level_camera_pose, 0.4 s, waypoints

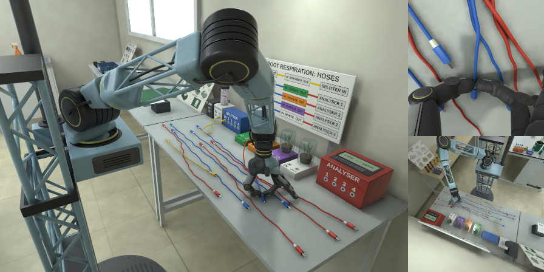R 234 653 819, 6 99 -9, 100 -6 3, 1, tips 0 -15 158, 30 120 161, 0 9 161, -30 119 162. Base. Camera 659, 0 43 90, 100 0 0
R558663455506599491600494503001t500500500i500500500m500500500r500500500 B500500500

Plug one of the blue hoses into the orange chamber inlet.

R558658455506599491600494503000t500503498i500496503m500495497r500497502
